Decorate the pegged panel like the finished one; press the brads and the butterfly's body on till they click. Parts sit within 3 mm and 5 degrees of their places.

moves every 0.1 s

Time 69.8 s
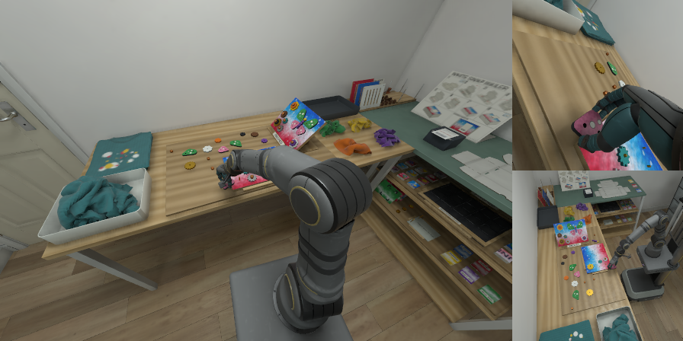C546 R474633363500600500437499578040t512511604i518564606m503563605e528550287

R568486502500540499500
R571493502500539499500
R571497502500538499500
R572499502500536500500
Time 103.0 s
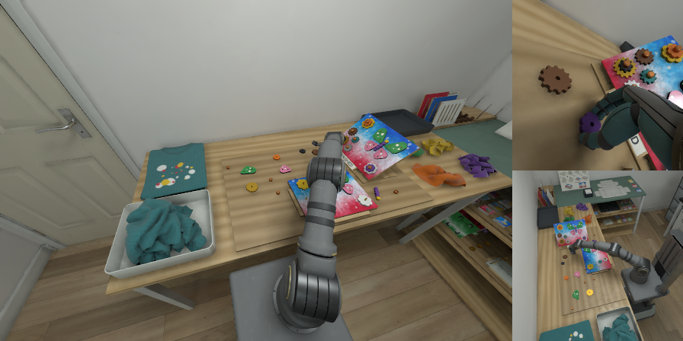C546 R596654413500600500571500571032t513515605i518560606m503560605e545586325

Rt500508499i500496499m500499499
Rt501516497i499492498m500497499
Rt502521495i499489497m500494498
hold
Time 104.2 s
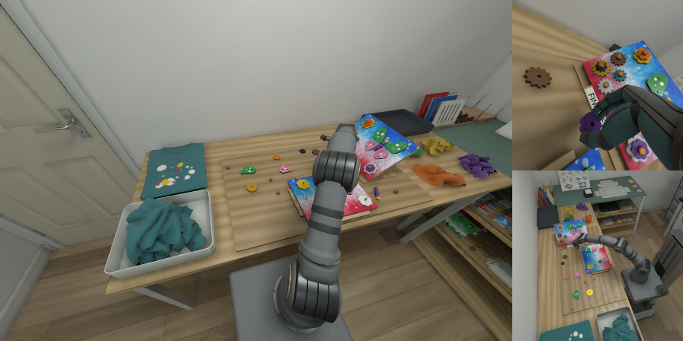C546 R599639400500600501571499571030t513517604i517559605m504559605e544572314

R515499434499498501500t501517496i500490498m500494498
R515502433499495501500t501519495i500489497
R515503433499490500500t501520495i499488497m500493498
R516502433499485500500
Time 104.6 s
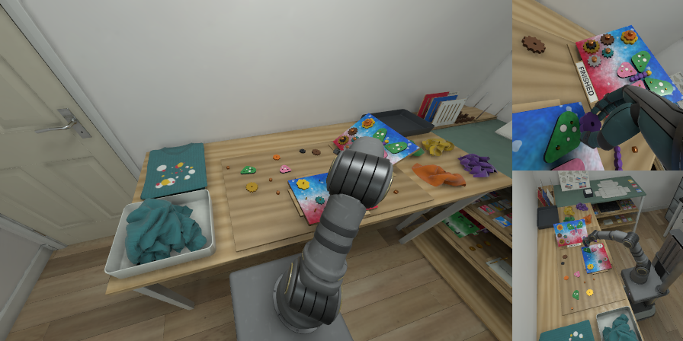C546 R604639377500600501567500574029t513517604i518559605m503559605e545561298

R516502434499480500500
R515502436499478500500
R513504445500479500500
R509506459500483500500
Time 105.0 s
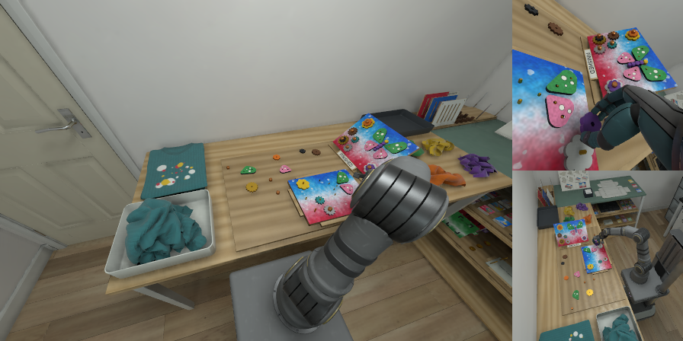C546 R609640354500600500548500588029t512517604i518559605m503559605e548556283

R506507476500489500500
R503505489500494500500
hold
hold
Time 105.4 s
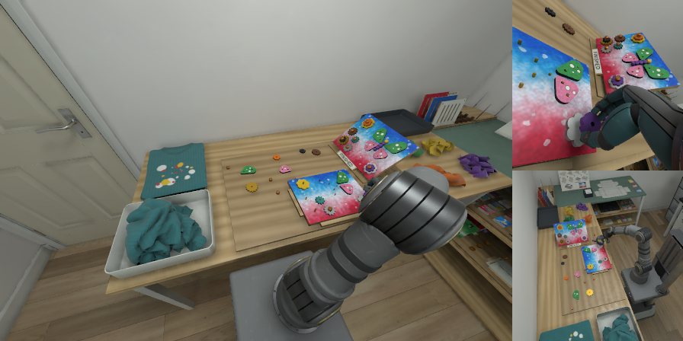C546 R610642348500600500539500592029t512517604i518559605m503559605e550556280

hold
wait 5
R500502501
R500504502
R499506502
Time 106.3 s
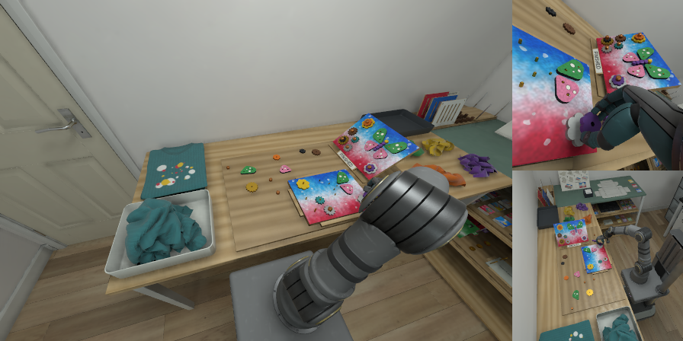C546 R611642348500600500539500592029t512517604i518559605m503559605e550556281

R499506501
R500506501
R500506500
R500507501
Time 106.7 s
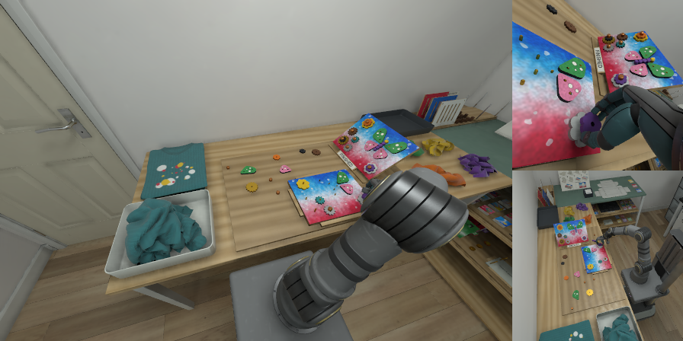C546 R610645348500600500539500592029t512517604i518559605m503559605e551557281

R500507500
R500507501
R500506500
R500505501
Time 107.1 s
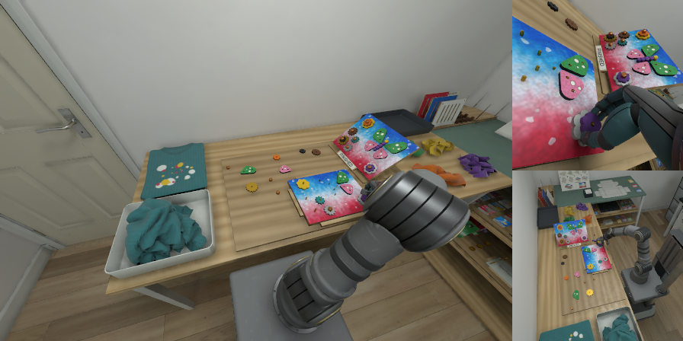C546 R610647348500600500539500592029t512517604i518559605m503559605e553557282

hold
hold
hold
Rt501515497i500491498m501494498
Rt500505499i500497499m500498499
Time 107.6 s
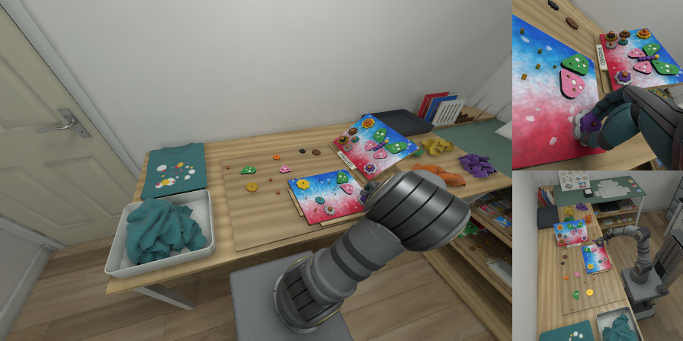C546 R611648349500600500539500592029t512517604i518559605m503559605e553558282

Rt500499500i500501500m500501500
Rt500499500m500501500
R499498500t500499500i500502500m500502500
R499495500t500498500i500502500m500503500
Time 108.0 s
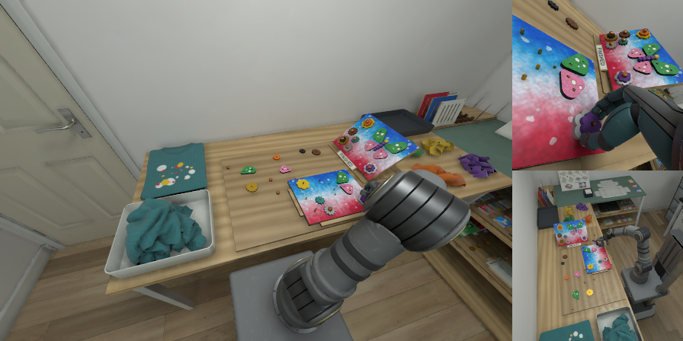C546 R610648348500600500539500592034t512515604i518561605m503561605e553557282

R500488500i500503500
R500483500m500503500
R500486500t501500500
Rt500501500m501501500
